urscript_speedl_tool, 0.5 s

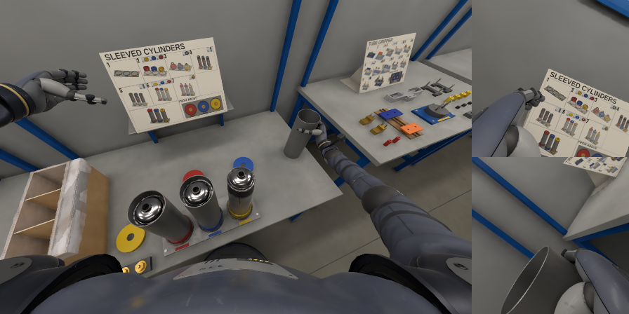R 352 559 604, -77 0 64, 64 -1 77, 96, tips 15 -10 122, 21 108 121, 4 105 125, -12 106 121, -28 109 99. L -364 231 378, 62 50 61, 71 0 -71, 96, tips 15 28 114, 21 -121 114, 4 -122 115, -12 -123 112, -29 -118 91. Base. Head 0 55. Camera 1506, 0 82 57, 100 0 0

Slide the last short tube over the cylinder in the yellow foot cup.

speedl(in_tool([0.019, 0.000, 0.000, 0.00, 0.00, 0.00]), a=5) # right
rq_move(20) # right
set_thumb([0.000, 0.000, 0.000]) # right
set_index([0.000, 0.000, 0.000]) # right
set_middle([0.000, 0.000, 0.000]) # right
set_ring([0.000, 0.000, 0.000]) # right
set_little([0.002, -0.007, 0.004]) # right
speedl(in_tool([0.000, 0.000, 0.000, 0.00, 0.00, 0.00]), a=5) # left
rq_move(0) # left
set_thumb([0.000, 0.000, 0.000]) # left
set_index([0.000, 0.000, 0.000]) # left
set_middle([0.000, 0.000, 0.000]) # left
set_ring([0.000, 0.000, 0.000]) # left
set_little([0.000, 0.000, 0.000]) # left
set_base([0.000, 0.000, 0.000])
set_head([0.00, 0.00])
